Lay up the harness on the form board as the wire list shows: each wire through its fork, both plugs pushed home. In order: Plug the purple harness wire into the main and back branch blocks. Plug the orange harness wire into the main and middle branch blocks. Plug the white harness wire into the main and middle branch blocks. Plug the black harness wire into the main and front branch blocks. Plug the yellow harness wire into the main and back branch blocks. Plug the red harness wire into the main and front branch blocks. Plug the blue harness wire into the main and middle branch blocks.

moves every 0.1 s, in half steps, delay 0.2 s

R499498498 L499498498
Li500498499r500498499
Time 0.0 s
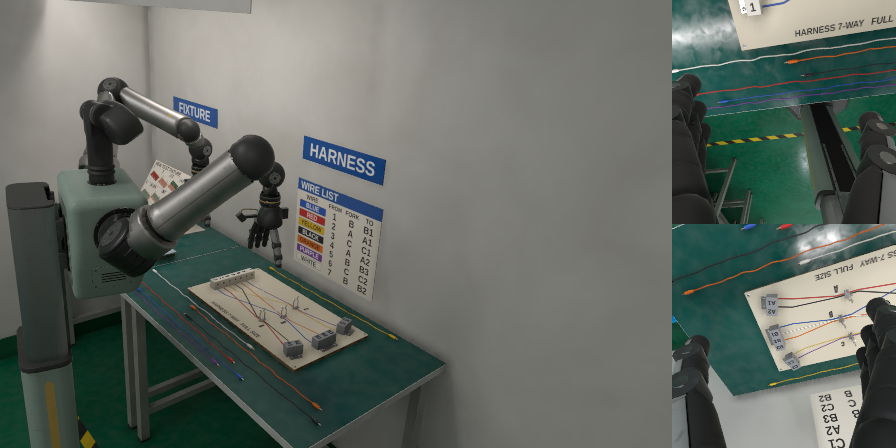C519 R464649602499600499448500586126t500425645i523574647m500574647r477574647e461562529 L399652677501600500552499414126t500576645i523426647m500426647r477426647e326556686

R498500496 Li500490495r500490495
Li500486493r500486493
L498498496i500480489r500480489
Li500484491r500484491
Li500487491r500487491
Li500491492r500491492
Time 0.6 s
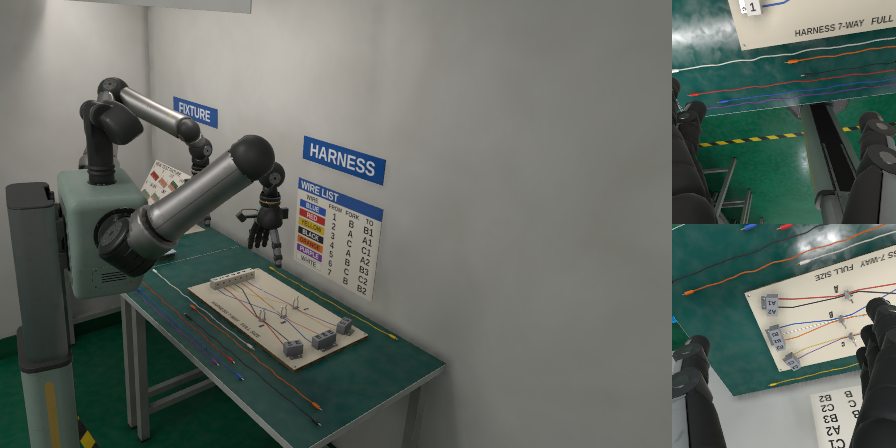C519 R464649602499600499448500586126t500425645i523574647m500574647r477574647e461562529 L399652677501600500552499414126t500576645i523410638m500426647r477410638e326556686

hold
Lr500496496
Ri500503499r500503499
Ri500511495r500511495 Li500499500r500499500
Ri500517491r500517491
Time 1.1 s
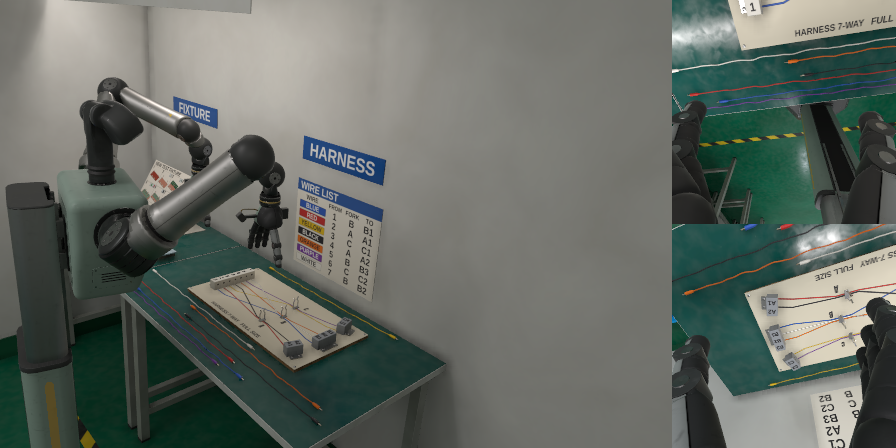C519 R464649602499600499448500586126t500425645i523574647m500574647r477574647e461562529 L399652677501600500552499414126t500576645i523398629m500426647r477398629e326556686

Ri500520489r500520489
hold
Ri500513491r500513491
Ri500507494r500507494
hold
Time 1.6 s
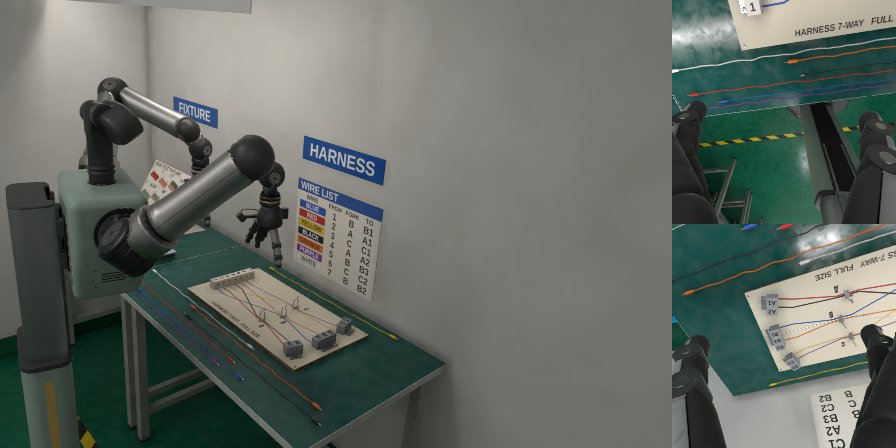C519 R464649602499600499448500586126t500424645i523596635m500574647r477596635e461562529 L399652677501600500552499414126t500576645i523397629m500426647r477397629e326556686

Ri500504496r500504496
R499494498 L499496498
R499486498e501488502 L499486498e504488500
R498474496e501474502 L498472496e504474500
R498462496e501464502 L498462496e504462500
R498454496e499460503 L498454496e504458498
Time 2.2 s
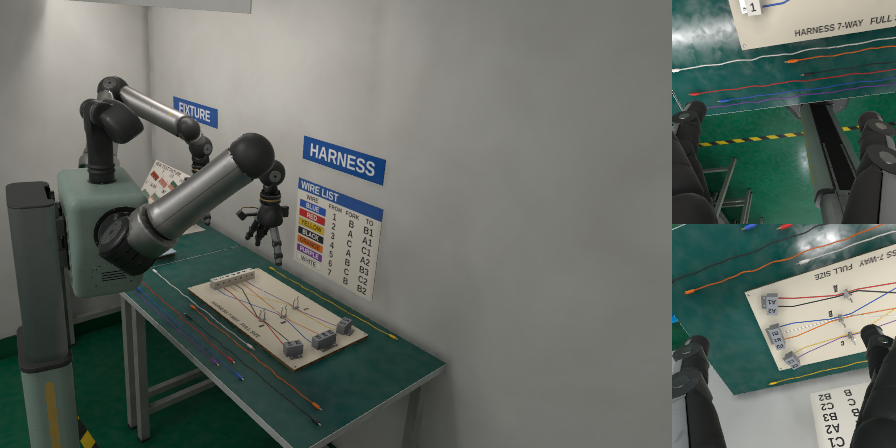C519 R464647603499600499448500586126t500424645i523599633m500574647r477599633e460561529 L399650677501600500552499414126t500576645i523398629m500426647r477398629e326555686

R498450496e499458503 L498450496e503456496
R499452498e499458503 L499452498e504458498
R499456498e500460504 L499456498e504458500
R499460498e502462504 L499460498e504460500
R499462498e502462504 L499460498e505460502
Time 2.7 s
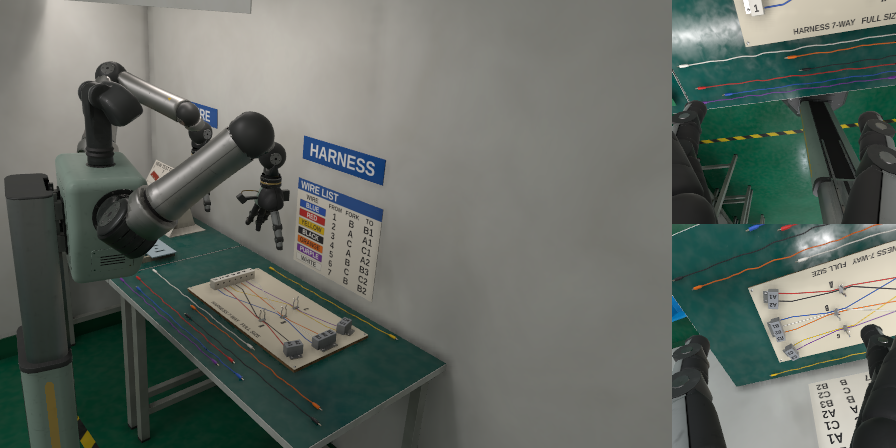C519 R464634602499600499448500586126t500424645i523599633m500574647r477599633e460549529 L399637677501600500552499414126t500576645i523398629m500426647r477398629e325544685

R498460496e502460504 L498458496e505460502
R498458496e501460502 L498458496e505458502
R498456496e501460502 L498458496e504458500
R498460496e502462504 L498460496e504460500
R499458498e500460504 L499456498e504458500
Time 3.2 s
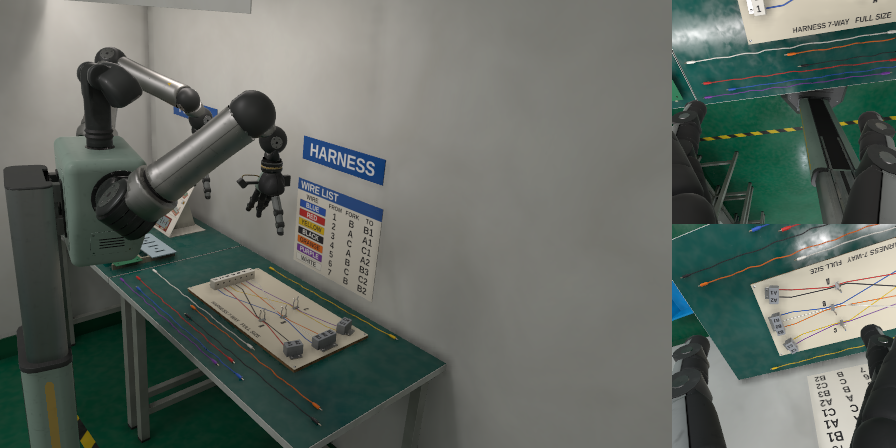C519 R464623602499600499448500586126t500424645i523599633m500574647r477599633e460538529 L399626677501600500552499414126t500576645i523398629m500426647r477398629e325533685

R499458498e500460504 L499456498e504458500
R498460496e502462504 L498460496e505460502
R498462496e502462504 L498462496e505460502
R498464496e502462504 L499462498e506460503
R498472496e505466504 L499472498e507464505
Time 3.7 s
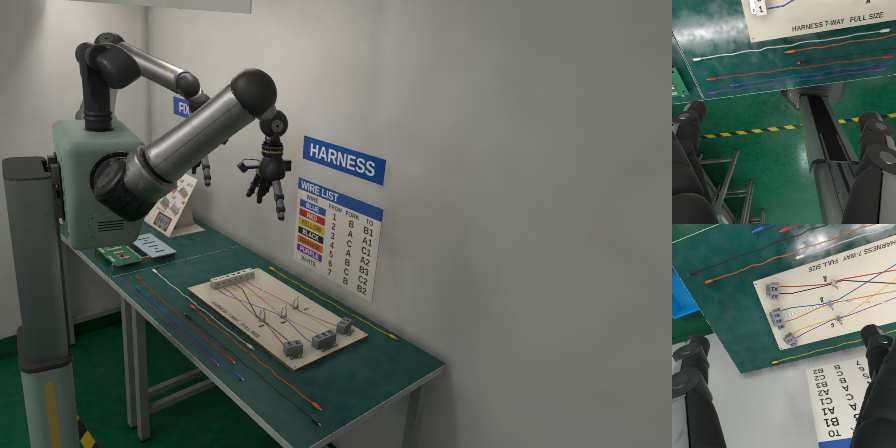C519 R464612602499600499448500586126t500424645i523599633m500574647r477599633e460528529 L399615677501600500552499414126t500576645i523398629m500426647r477398629e325522685

R499484498e505480504 L498484496e507478505
hold
hold
hold
hold
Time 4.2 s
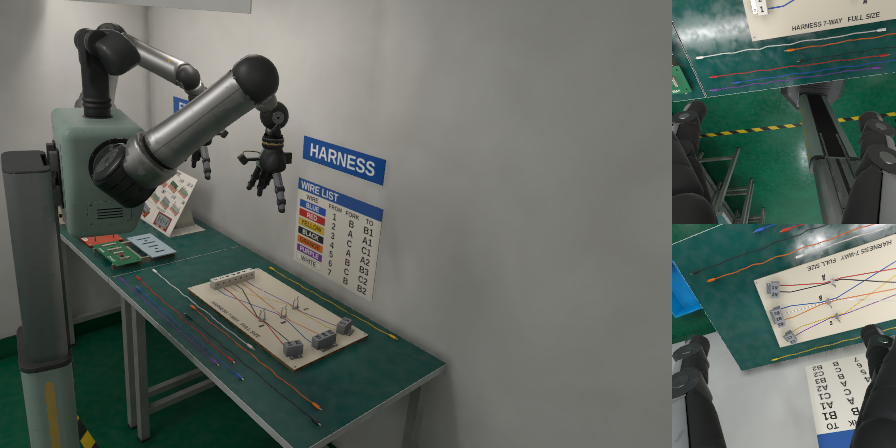C519 R464608602499600499448500586126t500424645i523599633m500574647r477599633e461521529 L399611677501600500552499414126t500576645i523398629m500426647r477398629e326515686

hold
B502500501
B508500504
R499498498 B518500509
B527500514
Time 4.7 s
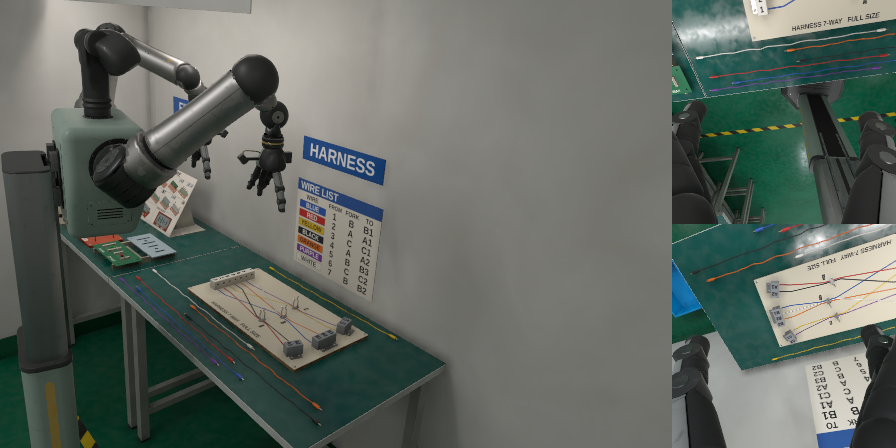C519 R464608603499600499448500586126t500424645i523599633m500574647r477599633e461521529 L399611677501600500552499414126t500576645i523398629m500426647r477398629e326515686

B535500519
B541501522
B547501524
B550501526
B550501527
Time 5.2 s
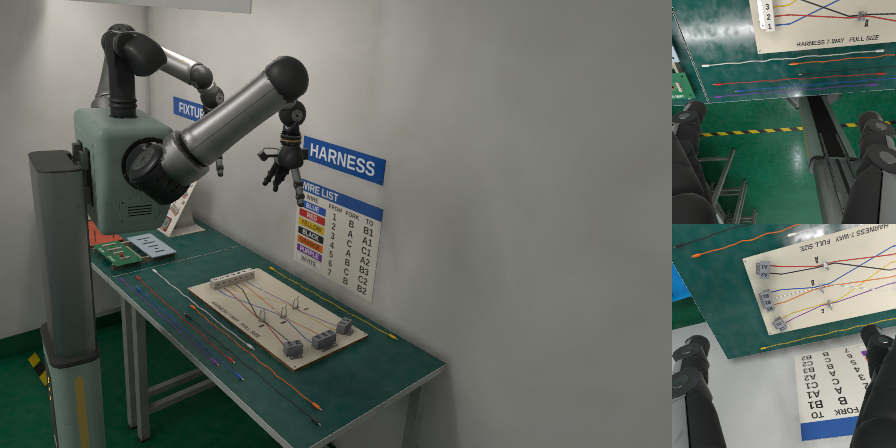C519 R477608620499600499443500582126t500424645i523599633m500574647r477599633e476521544 L407611690501600500557499418126t500576645i523398629m500426647r477398629e333515693

B551501527
B549501526
B544501523
B539501520
B532500516
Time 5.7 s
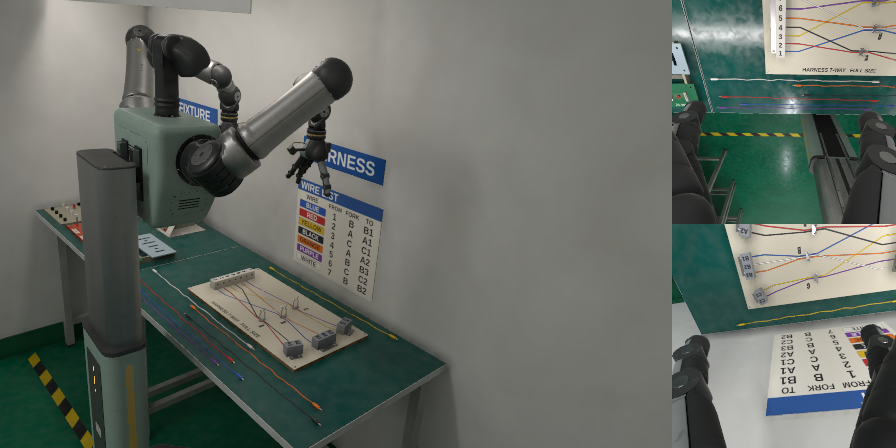C519 R494608648499600499435500576126t500424645i523599633m500574647r477599633e500520571 L417611710501600500565499424126t500576645i523398629m500426647r477398629e342515706

B523500513
B514500508
B506500503
hold
hold
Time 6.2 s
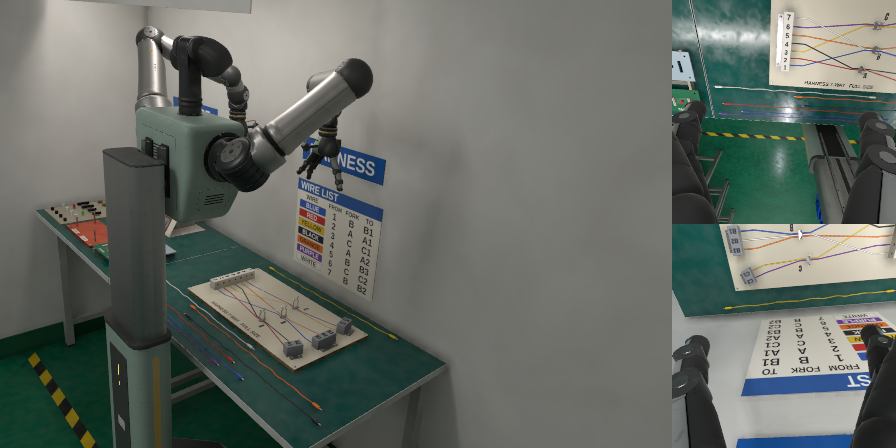C519 R501608662499600499431500573126t500424645i523599633m500574647r477599633e513520588 L422611721501600500569499427126t500576645i523398629m500426647r477398629e347515713

hold
hold
hold
R496516502502498504500t500503500m500497500 L496508509499486498500t500497500m500504500e492518515
R488534499504498507500t500507500m500493500 L484516517498468496500t500493500m500507500e479532525
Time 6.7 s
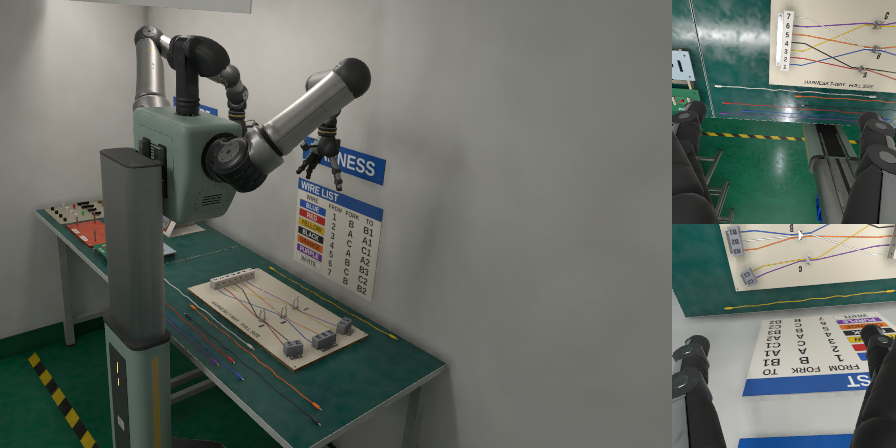C519 R501608661499600499431500573126t500424645i523599633m500574647r477599633e513520589 L421611720501600500569499427126t500576645i523398629m500426647r477398629e348515713

R483554502506496511500t500510500m500490500 L476524526497452495500t500490500m500510500e471538527
R480570504506496515500t500511500m500489500 L469532536496440493500t500489500m500510500
R475586504508496520500t500510500m500490500 L464542544496426493500t500490500m500511500
R472594506509498522500t500508500m500489500 L460548548494418492500t500492500m500511500
R465598503510500524500t500506499m500489499e542574498 L454552547492414493500t500494500m500511500
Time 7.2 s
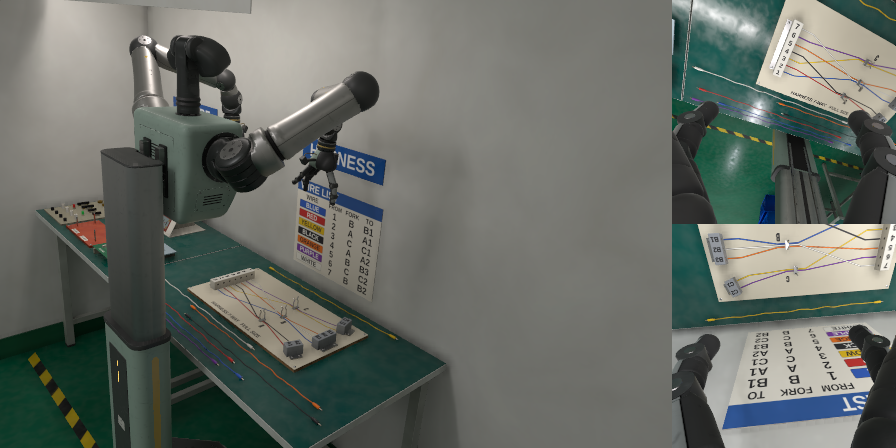C519 R497621663489599503430491570109t500435645i523599633m500562647r477599633e519528589 L416617728506600498592493461109t500565645i523398629m500438647r477398629e341523719

R461596498510504524500t500506499m500489499e537574494 L452554541492414493500t500494500m500511500
R455594492513506525500t500506499m500489499e535582489 L446556535490414494500t500494499m500511498
R451590489513508525500t500507500m500489495e534586482 L444556532490416494500t500493499m500511494e445566495
R452580487510512524500t500508500m500489491e526580482 L446552526491422496500t500492499m500511490e451556488
R455576483509514522500t500509500m500489487e522576482 L449550520492426497500t500492500m500511487e458544484
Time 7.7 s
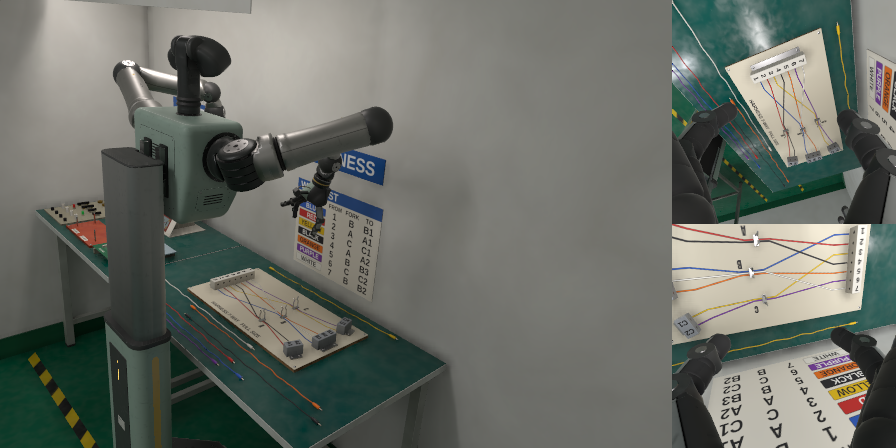C519 R486648664468594513436469570084t500445645i523599633m500546646r477599633e530549588 L404633741516599496591487540084t500556645i523398629m500454646r477398629e324545724

R454572481509514522500t500509497m500490488e517576477 L450552513490428498500t500491497m500511489e472500476
R449572477508518523500t500509494m500490492e515580472 L445556511489426497500t500491494m500511493e478468466
R444574471508524523500t500509491m500489497e511586465 L436562507487420498500t500490491m500511497e476474467
R440576464506530524500t500509488m500490499 L431566502486416499500t500491488m500509499
R439574457504534525500t500510488m500489500 L430568496486416499500t500490488m500510499
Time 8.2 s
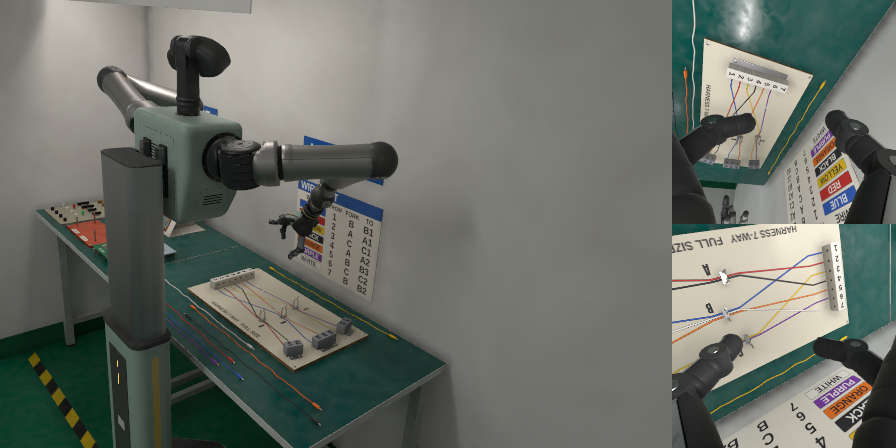C519 R472669660451584526456451575055t500456642i523599633m500529631r477599633e536570582 L390648747521598499541492591054t500544642i523398630m500472631r477398629e313550717

R437574449500538525500t500510492m500495500e495588444 L427570491486414499500t500490492m500505500
R441570440496542522500t500508496m500495500e489580440 L426570485486412499500t500492496m500505500
R445566430492546520500t500507499m500495500e479586421 L427572477484412499500t500493499m500505500
R453560423489546517500t500506500m500496500e472580413 L426570471484416499500t500494500
R458554416485546515500t500507501 L426568462485416501500t500493501
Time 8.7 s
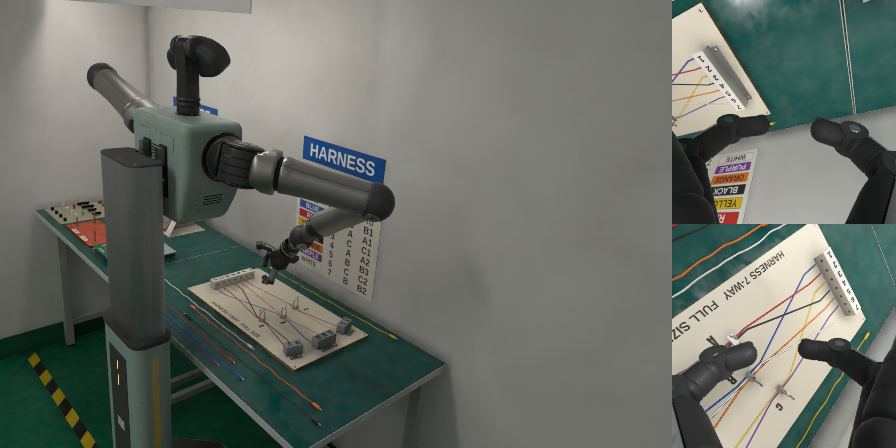C519 R456688648447572544496446584030t500471628i523599633m500518631r477599633e535594568 L371668746523597502462507592030t500529628i523398629m500482631r477398629e307548711

R462548411481544512500t500509500e465550417 L425568456486416503500t500491500
R466544405478542509500t500505500e461540417 L422570451484414504500t500495500
R469538403474540507500t500505500 L424566445485414506500t500495499
R473532401473538505500t500504500e463518429 L423562439488416507500t500496499
R475528398472536503500t500500499m500499499e464512431 L422560433489416508500t500500499m500501500
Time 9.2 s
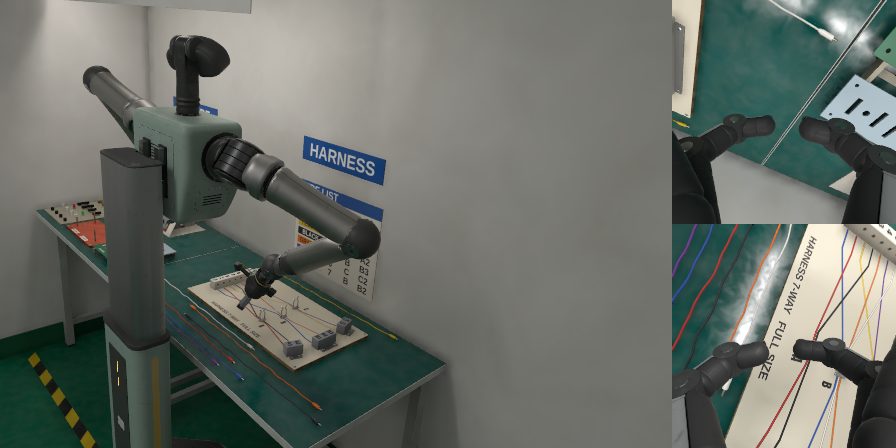C519 R445702625458575551538463585018t500479629i523599633m500515631r477599633e526610545 L350687735518598504407516534017t500521629i523398629m500486630r477398629e305550709

R478522398471532502500t500504497i500502498m500491496r500502498 L424554429489418508500t500496498i500501501m500508496r500502501
R477518397467532502500t500502500i500504496m500499500r500504496 L425552426489416510500t500498500i500500499m500500501r500500499
R476520399462534500500t500503499i500503497m500496499r500503497e469508458 L430550428491416514500t500497500i500501500m500503499r500500499
R474526412461528495500t500501501m500504502 L441550439493428513500t500499501i500499499m500496502r500498498
R472540438469516489500 L453558450495456507500r500499500
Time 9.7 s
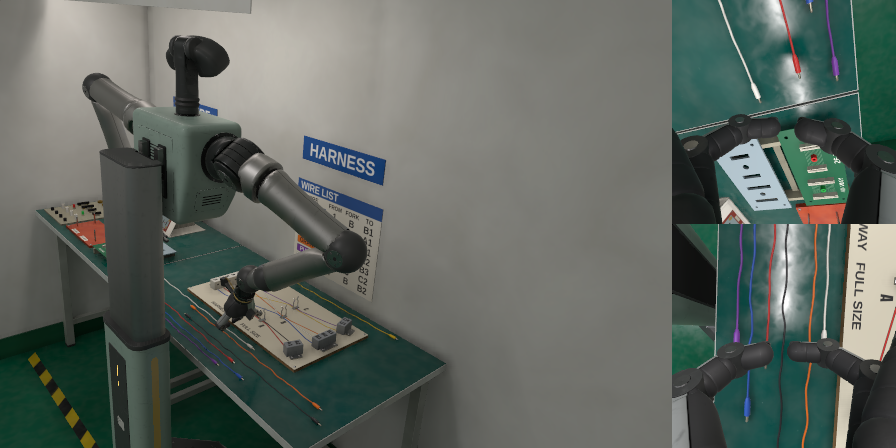C519 R439709598472588538566489575010t500483628i523598633m500511629r477598633e517612529 L328703717507600503411508455010t500517628i523399631m500489629r477399630e304557711

R472550468476506485500 L465566464497480504500i500498498
R473550496481502485500 L483564482i500496496r500500501
R480542513486500487500 L496554493
R487530514491500491500 L501540497i500496496
R492518506494500494500 L500524500r500499499
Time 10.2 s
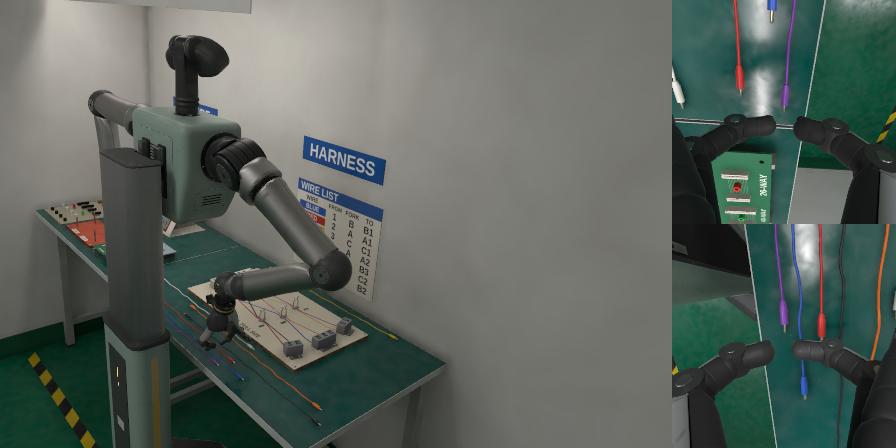C519 R432721587485597518573499568013t500483629i523597634m500514630r477597634e510626531 L319720707502600501427502432013t500517629i523401632m500486630r477398629e306571716

L501508497
hold
hold
hold
R500500500
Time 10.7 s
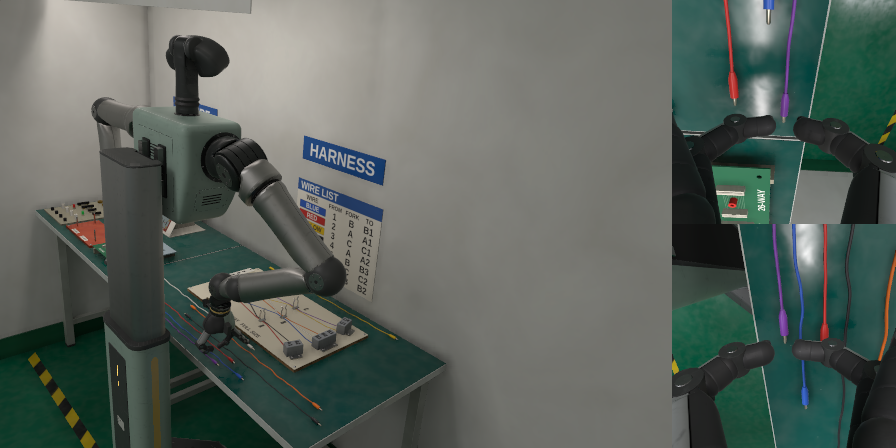C519 R430725589489598515573498568013t500483629i523597634m500514630r477597634e507633536 L319724707501600501427502432013t500517629i523401632m500486630r477399631e307577718

hold
L499496498
hold
hold
hold
R493518504492498493500 L501518497500498500500
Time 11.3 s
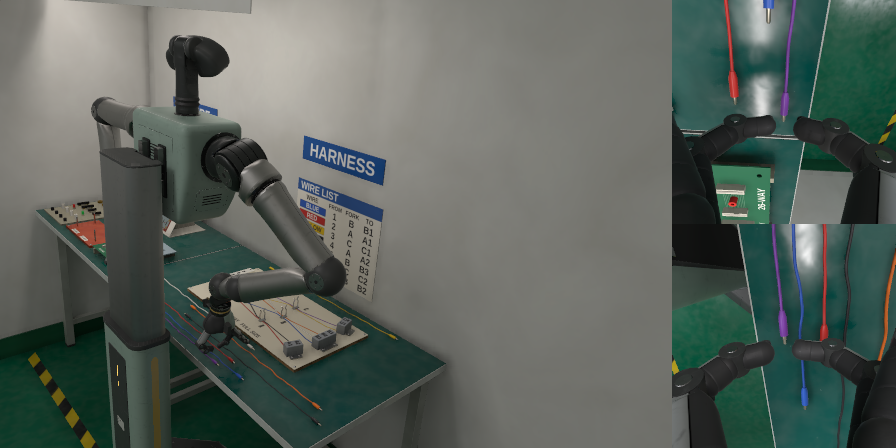C519 R430725589488598515573498568013t500483629i523597634m500514630r477597634e507633536 L319724707501600501427502432013t500517629i523401632m500486630r477399631e307577718

R488538511485498485500e466552534 L501538497
R488546515482498483500e449558527 L500548500501498502500
R489544513483500484500e440552511 L498548501
R494534506491500491500e459532504 L499538498
R497526499 L500528496
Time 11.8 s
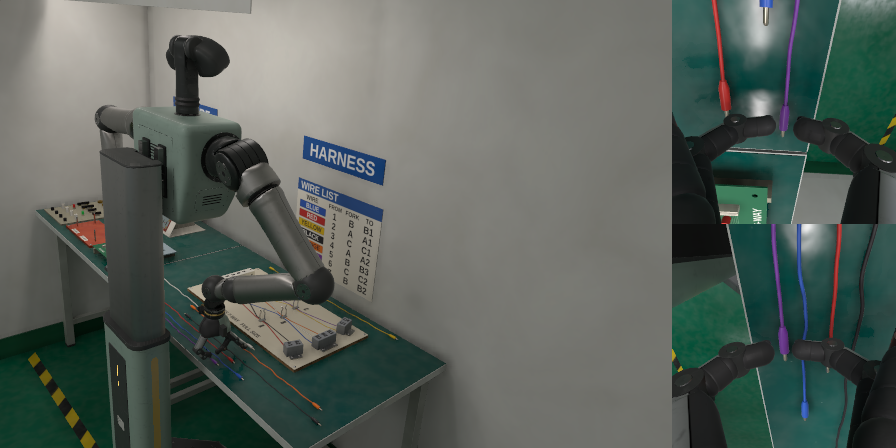C519 R428733591498600504572498569013t500483629i523597634m500514630r477597634e501641541 L319732707501600501428501431013t500517629i523401632m500486630r477399631e309584719

R503520496 L501518497
R501516497500500500500 L501514497
R501512497 L502508499i500498498
Rt500500501i500504496r500504496 Lt500500501i500497498
Ri500505496m500500501r500505496 Li500497497r500498498
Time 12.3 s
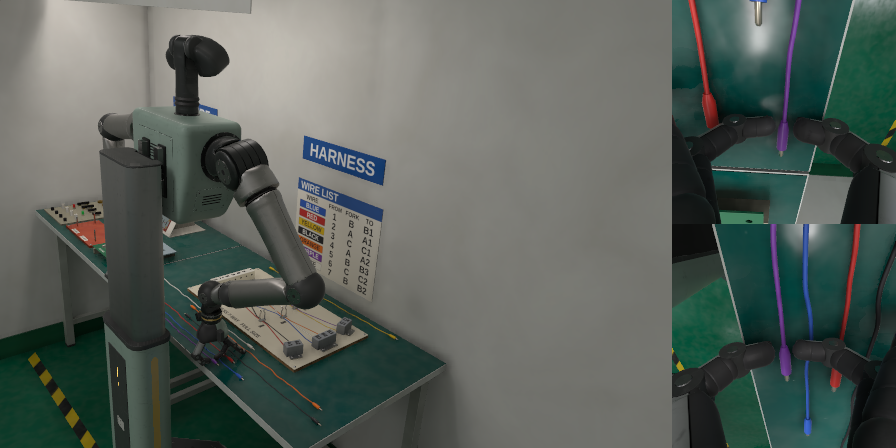C519 R428738592501600502572498569013t500484628i523598633m500515630r477598633e496646543 L318738707501600502428502431013t500516628i523400632m500486630r477399631e311591720

Rt500500502r500505495 Li500497497
Rt500501502i500505495m500499501r500505495 Lt500498500i500500499m500505499r500500499
R504506498t500504502i500503497m500496501r500503497 L502504499t500494498i500506505m500510496r500503502
R504502498 L502502499t500491496m500515492r500506505
Ri500502498 L502500499t500491496i500506505m500513493r500508506
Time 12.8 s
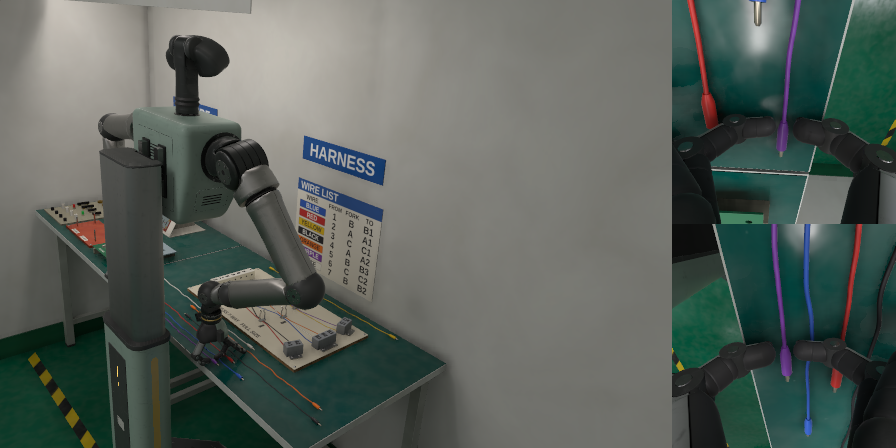C519 R427738591501600502572498569013t500484628i523601631m500515630r477600632e495646543 L318738707501600502428501431011t500516627i523399630m500487629r477399631e311591720

Rt500503500m500495500 Lt500492497i500506505m500510495r500508506
Rt500503500m500495500 Li500506505r500508506
Rm500495500 Lt500492497i500506505m500512494
Rt500503501m500495501 Lt500492496i500506505m500513492r500507505
Rt500502499i500502498m500495498r500502498 Lt500491496i500506505
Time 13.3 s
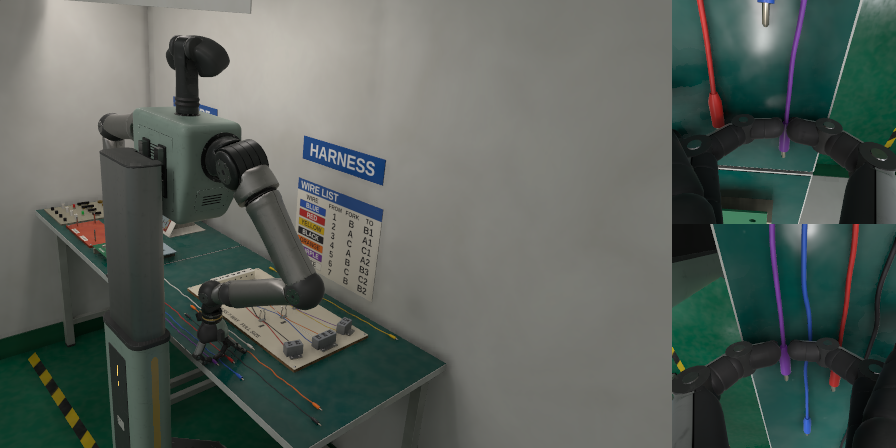C519 R428738592501600501572499569004t500489628i523600632m500510630r477600632e495646542 L319738708502600503428504431001t500511627i523403634m500492628r477404635e311591720

R501500497t500506496i500499501m500488493r500499500 L496498493495500503500t500489494i500507505m500517489
R504482498507500505500t500513491i500497503m500479484r500497502 L499482494493498499500t500484489m500524481r500505504
R506458499515502512500t500515489i500495504m500476481r500495504 L504460495491498496500t500483488m500526480
R510436502522504516500t500512493i500493506m500481487r500495504 L512436501490500489500t500483488i500505503m500526479r500502501
R512424501525504518500t500508495i500493505m500486491r500495503e561436483 L517422502489500488500t500486491i500505503m500523484
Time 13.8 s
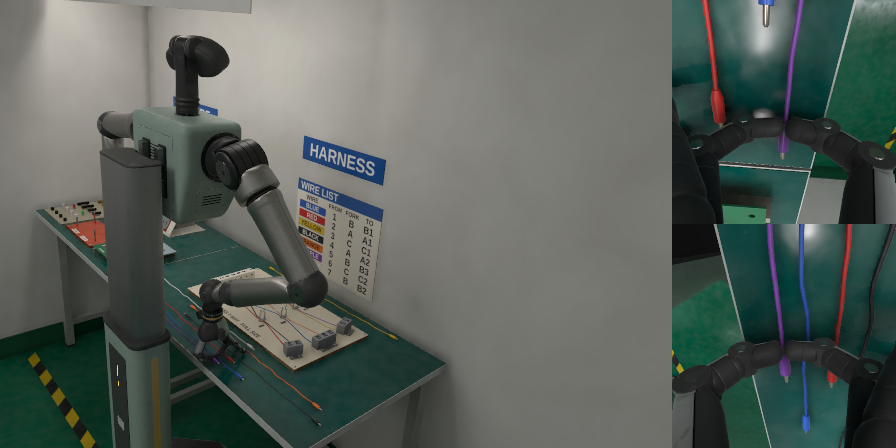C519 R428735592498600505572498569000t500490628i523598634m500507630r477595636e497645543 L319735707504600501429503430000t500510628i523409639m500492629r477411640e310589720

R524418503526504520500t500509495i500494504m500485491e545424444 L525418505490498485500t500488493i500506503m500518488r500502501
R536418508528504519500t500511493m500482488e539412428 L538418507492498484500t500487492i500505503m500520486r500504502
R559440518523502513500t500513492m500480486r500496502e539408445 L560440516493498488500t500485490i500504502m500523483r500505503
R583464524512500505500t500514490m500477483r500494503e540412468 L581464525496500493500t500484488i500504502m500525480
R597484530504500500500t500516489m500475480r500494504e535426489 L596484531497500495500t500484489m500525481r500504502
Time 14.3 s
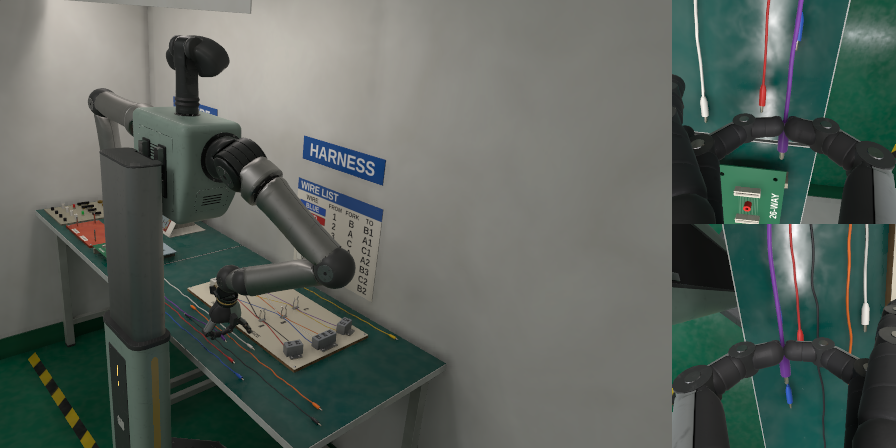C519 R434714594482594528575494566000t500490628i523586642m500507630r477588640e512626534 L327715709516598493430506429000t500510628i523416643m500492630r477414641e306570716

R600496531499502498500t500514490i500504498m500477482r500494503 L600496531t500487492i500504502m500521486
R600502531498502496500t500512493i500503498m500481487r500494503 L600500531502500499500t500491494i500505502m500515490r500503502
R598502527497500495500t500508495m500486491r500497501 L596500528t500491495i500503501m500514491r500503501
R598502527497500495500r500498501 L595500527502500499500r500502500
R601502528497500495500i500499500r500498500 L598500527501500497500i500501500r500499499
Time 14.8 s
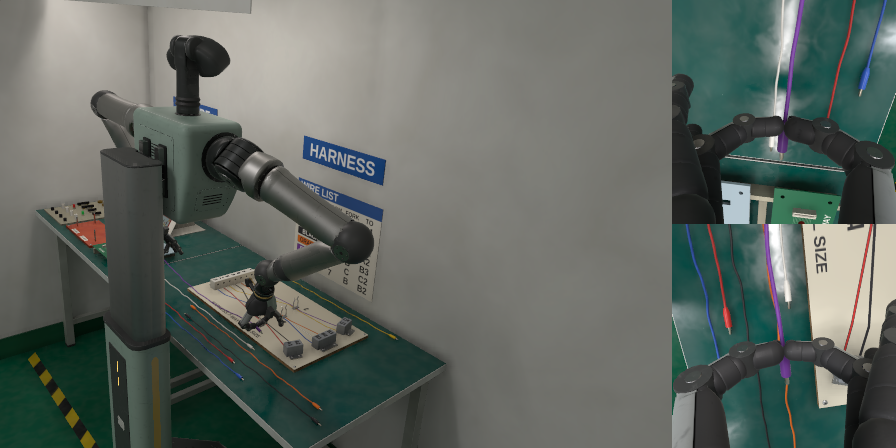C519 R461711603484594531576492565000t500491628i523587641m500507630r477579645e521607530 L353712718519598492430508429000t500509629i523422645m500492630r477419644e307571717

R601500528497500495500e517474516 L599500529503500496500r500501500
R599500529496500493500i500497501e518478517 L599500529
R597500530496500493500i500496502e516484517 L597500530
R599500529497500495500i500495503e513488520 L599500529502500499500
R598502527497500495500i500495503e514488522 L597500530
